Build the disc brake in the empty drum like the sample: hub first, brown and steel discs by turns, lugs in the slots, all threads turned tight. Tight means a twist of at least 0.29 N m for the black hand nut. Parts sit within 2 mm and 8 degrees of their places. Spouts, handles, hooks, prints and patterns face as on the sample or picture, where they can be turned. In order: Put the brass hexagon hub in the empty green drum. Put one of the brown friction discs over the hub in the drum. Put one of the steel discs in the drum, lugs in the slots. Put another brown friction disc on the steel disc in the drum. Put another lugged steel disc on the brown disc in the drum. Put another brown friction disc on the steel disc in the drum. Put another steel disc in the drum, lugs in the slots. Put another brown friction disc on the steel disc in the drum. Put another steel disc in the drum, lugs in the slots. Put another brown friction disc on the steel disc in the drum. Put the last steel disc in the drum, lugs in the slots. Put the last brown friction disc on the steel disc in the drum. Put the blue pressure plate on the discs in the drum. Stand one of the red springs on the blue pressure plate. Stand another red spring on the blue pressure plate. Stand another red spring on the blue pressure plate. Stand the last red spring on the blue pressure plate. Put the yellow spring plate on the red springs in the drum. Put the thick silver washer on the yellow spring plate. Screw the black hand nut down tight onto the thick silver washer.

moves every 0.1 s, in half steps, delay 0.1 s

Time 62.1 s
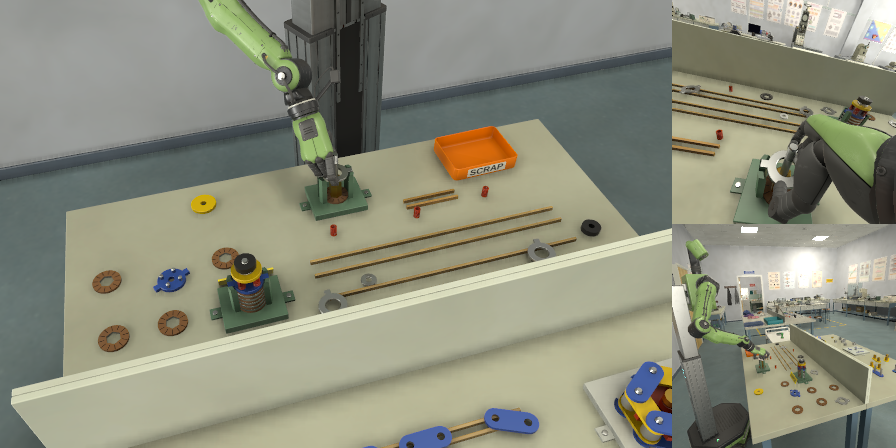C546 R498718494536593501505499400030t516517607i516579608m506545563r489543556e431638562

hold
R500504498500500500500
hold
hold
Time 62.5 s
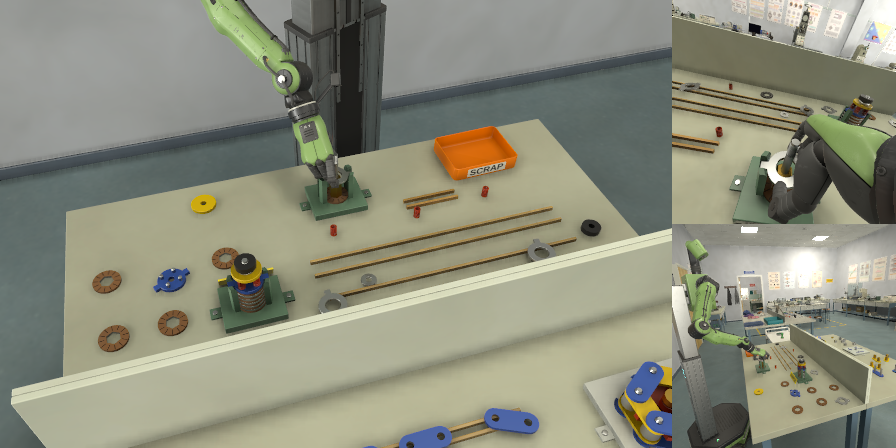C546 R498720494535594501505499400031t516516608i516579608m506545563r489543556e433639563

R500496498t500503499i501496499
R500494498t500501500i500499500
R500492500t500499500i500501501
R500492500t500498502i499502504
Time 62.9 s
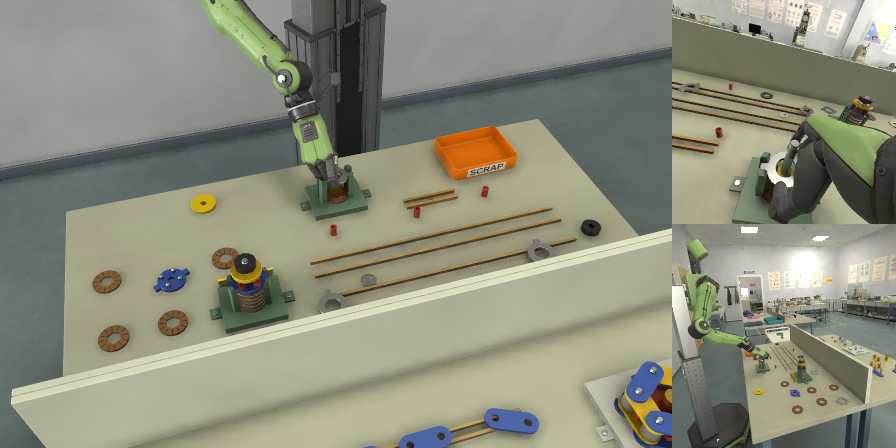C546 R498719494535594501505499400031t515516608i516579608m506545563r489543556e432639562

R500492500t499496504i499504506
R500490500t499496505m500499504r500498504
R500474500500496500500m500500506r500499505
R500454500500492500500m500500506r501499505
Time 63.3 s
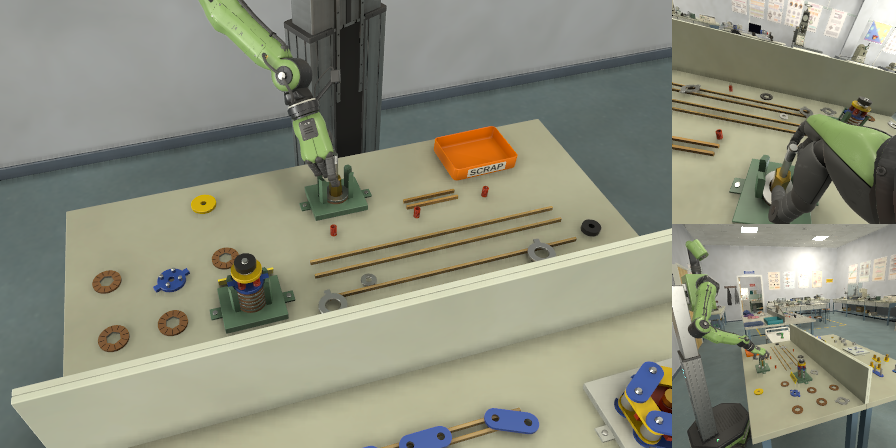C546 R498717494535594501505499400037t514512612i515583614m506544566r489542558e431638561

R498434500500482500500m500500506r501499505
R498428500500472502500m500499505r500499505
R493440495501466506500
R487466487501468508500r500500502
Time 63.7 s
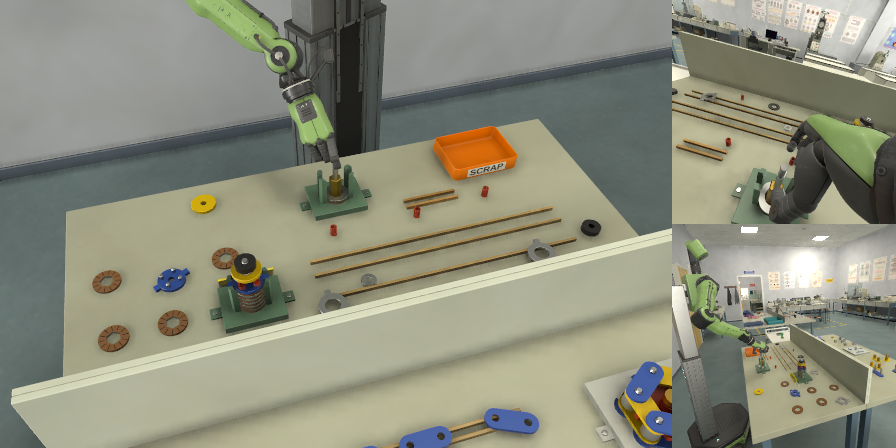C546 R498704494533594506520499402037t515511613i515583614m506544573r490540565e423624550

R463500471503492508500
R436528458505518508500
R421540453507534505500
R417540456504538504500
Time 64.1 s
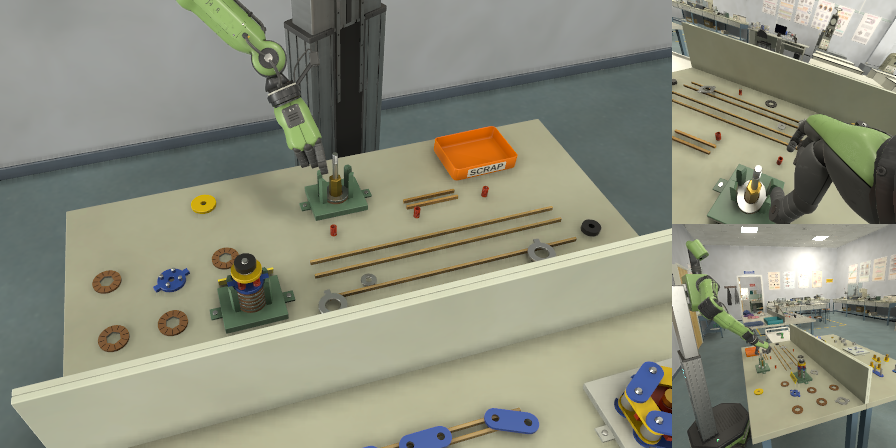C546 R488705488528596509521503402037t515511613i515583614m506543574r490540566e421612538

R418538460504540504500
R416536462504540504500
R414534466502540504500
R411532471502540504500
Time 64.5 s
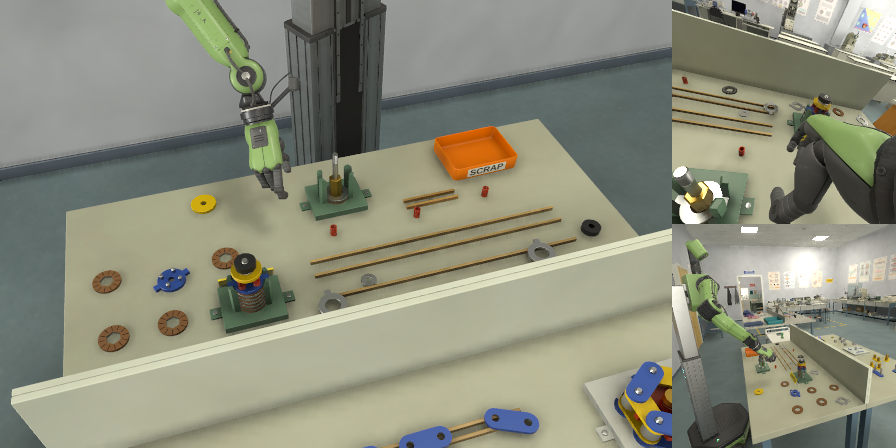C546 R471713479528596504493506400037t515511613i515583614m506543574r490540566e421614539

R409530475500538504500
R407526477500538504500
R410524481500540502500
R406524485498540502500
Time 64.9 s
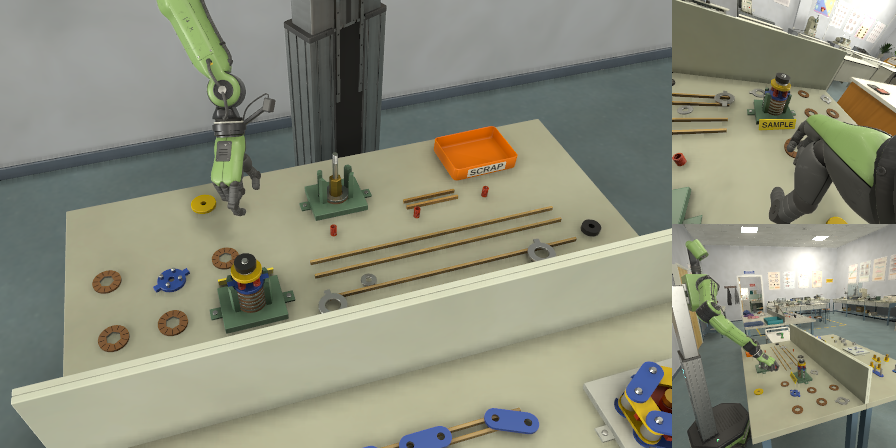C546 R452718474527596497466506406037t515511613i515583614m506543574r490540566e421616541

R405522491498540502500
R405518493498538504500
R405516497496538504500
R406514501496538502500
